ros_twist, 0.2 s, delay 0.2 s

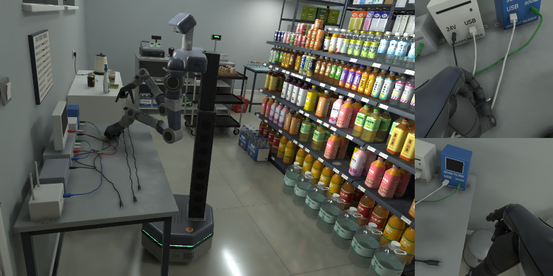R 441 -272 158, 0 34 -94, 100 1 0, 72, tips 15 -12 123, 15 106 124, 6 44 74, -10 40 66, -21 40 59. L 458 15 -6, 14 -34 -93, -93 -38 0, 2, tips 21 -34 105, 19 -58 106, 6 -44 67, -10 -41 60, -21 -40 55. Base. Camera 8 1782 752, -8 -93 -37, -99 4 10

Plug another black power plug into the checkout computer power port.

right_twist: {linear: {x: 0.000, y: 0.000, z: 0.000}, angular: {x: 0.00, y: 0.00, z: 0.00}}
right_gripper: {position: 0.072}
right_thumb: {thumb_x: 0.000, thumb_y: 0.000, thumb_z: 0.000}
right_index: {index_x: 0.000, index_y: 0.000, index_z: 0.000}
right_middle: {middle_x: 0.000, middle_y: 0.000, middle_z: 0.000}
right_ring: {ring_x: 0.000, ring_y: 0.000, ring_z: 0.000}
right_little: {little_x: 0.000, little_y: 0.000, little_z: 0.000}
left_twist: {linear: {x: -0.005, y: 0.001, z: 0.006}, angular: {x: 0.00, y: 0.00, z: 0.00}}
left_gripper: {position: 0.000}
left_thumb: {thumb_x: 0.000, thumb_y: -0.015, thumb_z: -0.005}
left_index: {index_x: 0.005, index_y: 0.015, index_z: -0.005}
left_middle: {middle_x: 0.000, middle_y: 0.001, middle_z: -0.013}
left_ring: {ring_x: -0.005, ring_y: -0.002, ring_z: -0.008}
left_little: {little_x: 0.000, little_y: 0.000, little_z: -0.009}
cmd_vel: {linear: {x: 0.000, y: 0.000}, angular: {z: 0.00}}
